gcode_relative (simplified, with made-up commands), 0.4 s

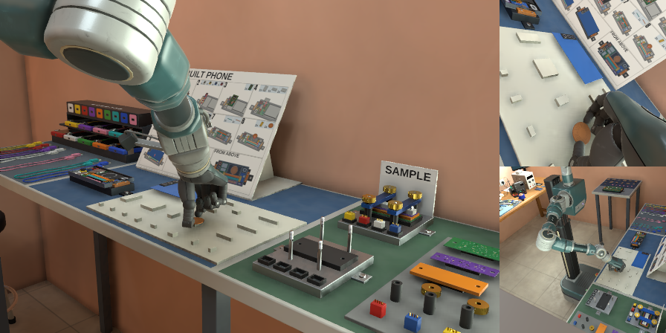R 506 -236 8, 0 0 -100, 86 51 0, 17, tips 17 24 106, 17 68 107, 6 43 74, -10 40 66, -21 39 59. Base. Camera -48 -876 332, 72 65 -25, 68 -74 1

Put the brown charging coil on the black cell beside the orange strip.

G91 G1 X-0.1 Y0.7 Z3.6 A0.0 B0.0 C0.0 S1.7
M100 (thumb) 0.8 3.9 -1.1
M100 (index) 0.9 -5.0 -1.1
M100 (middle) 0.0 0.1 -3.7
M100 (ring) 0.1 -0.1 -3.6
M100 (little) 1.2 -0.2 -3.9
